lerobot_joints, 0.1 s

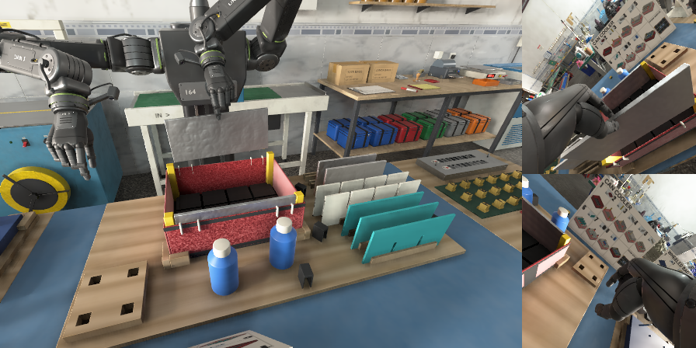R joints 112 74 -112 122 65 -63 55, 494 -297 207, 0 0 -100, 100 -1 0, 21, tips 12 16 104, 13 63 105, 5 37 62, -8 34 55, -18 33 50. L joints 141 9 -116 128 86 -67 118, 391 -10 266, 4 5 -100, -100 -6 -4, 0, tips 13 -31 104, 14 -46 105, 6 -38 52, -9 -36 47, -17 -32 45. Torso joints 730. Base. Camera 1034 -86 482, -82 25 -52, 28 96 1
{"right_j1.pos": 112.0, "right_j2.pos": 74.5, "right_j3.pos": -111.7, "right_j4.pos": 122.4, "right_j5.pos": 64.9, "right_j6.pos": -62.8, "right_j7.pos": 55.2, "right_grip.pos": 26, "right_thumb_x.pos": 12.4, "right_thumb_y.pos": 16.1, "right_thumb_z.pos": 104.0, "right_index_x.pos": 12.9, "right_index_y.pos": 63.1, "right_index_z.pos": 105.4, "right_middle_x.pos": 5.0, "right_middle_y.pos": 36.5, "right_middle_z.pos": 62.1, "right_ring_x.pos": -8.0, "right_ring_y.pos": 34.1, "right_ring_z.pos": 55.5, "right_little_x.pos": -17.6, "right_little_y.pos": 32.8, "right_little_z.pos": 49.8, "left_j1.pos": 141.2, "left_j2.pos": 9.3, "left_j3.pos": -116.4, "left_j4.pos": 128.0, "left_j5.pos": 86.3, "left_j6.pos": -67.3, "left_j7.pos": 117.5, "left_grip.pos": 0, "left_thumb_x.pos": 12.9, "left_thumb_y.pos": -30.5, "left_thumb_z.pos": 104.0, "left_index_x.pos": 13.6, "left_index_y.pos": -45.8, "left_index_z.pos": 105.2, "left_middle_x.pos": 5.6, "left_middle_y.pos": -37.7, "left_middle_z.pos": 52.4, "left_ring_x.pos": -8.7, "left_ring_y.pos": -36.0, "left_ring_z.pos": 47.4, "left_little_x.pos": -17.3, "left_little_y.pos": -32.4, "left_little_z.pos": 44.9, "t1.pos": 729.9, "forward.pos": 0.0, "left.pos": 0.0, "turn_left.pos": 0.0}

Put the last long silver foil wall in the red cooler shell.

{"right_j1.pos": 112.0, "right_j2.pos": 74.5, "right_j3.pos": -111.7, "right_j4.pos": 122.4, "right_j5.pos": 64.9, "right_j6.pos": -62.8, "right_j7.pos": 55.2, "right_grip.pos": 26, "right_thumb_x.pos": 12.5, "right_thumb_y.pos": 16.1, "right_thumb_z.pos": 104.1, "right_index_x.pos": 12.8, "right_index_y.pos": 63.0, "right_index_z.pos": 104.6, "right_middle_x.pos": 4.7, "right_middle_y.pos": 36.9, "right_middle_z.pos": 61.4, "right_ring_x.pos": -8.1, "right_ring_y.pos": 34.2, "right_ring_z.pos": 54.5, "right_little_x.pos": -17.3, "right_little_y.pos": 32.9, "right_little_z.pos": 49.3, "left_j1.pos": 140.1, "left_j2.pos": 8.1, "left_j3.pos": -117.0, "left_j4.pos": 128.0, "left_j5.pos": 84.9, "left_j6.pos": -67.1, "left_j7.pos": 119.2, "left_grip.pos": 0, "left_thumb_x.pos": 14.7, "left_thumb_y.pos": -43.3, "left_thumb_z.pos": 99.5, "left_index_x.pos": 15.7, "left_index_y.pos": -33.7, "left_index_z.pos": 100.1, "left_middle_x.pos": 5.6, "left_middle_y.pos": -37.7, "left_middle_z.pos": 52.2, "left_ring_x.pos": -8.9, "left_ring_y.pos": -36.3, "left_ring_z.pos": 46.9, "left_little_x.pos": -16.7, "left_little_y.pos": -32.4, "left_little_z.pos": 45.3, "t1.pos": 730.0, "forward.pos": -0.1, "left.pos": -0.1, "turn_left.pos": 0.0}
